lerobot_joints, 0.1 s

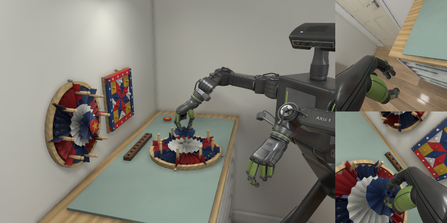R joints 91 71 -86 123 58 -79 68, 466 -306 993, 1 0 -100, 97 -24 1, 16, tips 15 32 124, 24 62 125, 7 62 125, -10 41 60, -22 40 54. L joints 109 59 -103 135 62 -86 91, 419 220 1007, 1 1 -100, -97 -25 -1, 30, tips 15 -24 124, 24 -69 126, 6 -69 125, -10 -40 66, -22 -39 59. Torso joints 407. Base. Camera 926 898 1511, -28 -90 -32, -95 31 -3
{"right_j1.pos": 91.0, "right_j2.pos": 70.9, "right_j3.pos": -86.3, "right_j4.pos": 122.7, "right_j5.pos": 58.2, "right_j6.pos": -78.8, "right_j7.pos": 68.3, "right_grip.pos": 16, "right_thumb_x.pos": 15.3, "right_thumb_y.pos": 31.6, "right_thumb_z.pos": 124.2, "right_index_x.pos": 23.9, "right_index_y.pos": 61.9, "right_index_z.pos": 125.2, "right_middle_x.pos": 6.6, "right_middle_y.pos": 62.4, "right_middle_z.pos": 124.6, "right_ring_x.pos": -9.6, "right_ring_y.pos": 40.8, "right_ring_z.pos": 60.4, "right_little_x.pos": -21.7, "right_little_y.pos": 40.4, "right_little_z.pos": 54.1, "left_j1.pos": 109.3, "left_j2.pos": 59.5, "left_j3.pos": -103.2, "left_j4.pos": 134.6, "left_j5.pos": 61.7, "left_j6.pos": -85.7, "left_j7.pos": 91.1, "left_grip.pos": 31, "left_thumb_x.pos": 14.9, "left_thumb_y.pos": -24.5, "left_thumb_z.pos": 124.2, "left_index_x.pos": 23.7, "left_index_y.pos": -69.5, "left_index_z.pos": 125.5, "left_middle_x.pos": 6.1, "left_middle_y.pos": -69.3, "left_middle_z.pos": 125.2, "left_ring_x.pos": -9.9, "left_ring_y.pos": -40.4, "left_ring_z.pos": 65.7, "left_little_x.pos": -21.6, "left_little_y.pos": -39.2, "left_little_z.pos": 59.4, "t1.pos": 406.9, "forward.pos": 0.0, "left.pos": 0.0, "turn_left.pos": 0.0}

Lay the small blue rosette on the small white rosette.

{"right_j1.pos": 89.3, "right_j2.pos": 71.3, "right_j3.pos": -86.6, "right_j4.pos": 123.1, "right_j5.pos": 57.0, "right_j6.pos": -78.1, "right_j7.pos": 71.8, "right_grip.pos": 1, "right_thumb_x.pos": 16.0, "right_thumb_y.pos": 36.8, "right_thumb_z.pos": 122.9, "right_index_x.pos": 23.4, "right_index_y.pos": 58.8, "right_index_z.pos": 124.6, "right_middle_x.pos": 6.5, "right_middle_y.pos": 60.8, "right_middle_z.pos": 124.0, "right_ring_x.pos": -9.7, "right_ring_y.pos": 40.9, "right_ring_z.pos": 60.4, "right_little_x.pos": -21.5, "right_little_y.pos": 40.5, "right_little_z.pos": 53.9, "left_j1.pos": 109.3, "left_j2.pos": 59.5, "left_j3.pos": -103.2, "left_j4.pos": 134.6, "left_j5.pos": 61.7, "left_j6.pos": -85.7, "left_j7.pos": 91.1, "left_grip.pos": 32, "left_thumb_x.pos": 14.7, "left_thumb_y.pos": -24.6, "left_thumb_z.pos": 124.2, "left_index_x.pos": 23.7, "left_index_y.pos": -69.5, "left_index_z.pos": 125.5, "left_middle_x.pos": 6.1, "left_middle_y.pos": -69.2, "left_middle_z.pos": 125.2, "left_ring_x.pos": -9.9, "left_ring_y.pos": -40.4, "left_ring_z.pos": 64.9, "left_little_x.pos": -20.9, "left_little_y.pos": -39.3, "left_little_z.pos": 58.9, "t1.pos": 406.9, "forward.pos": 0.0, "left.pos": 0.0, "turn_left.pos": 0.0}
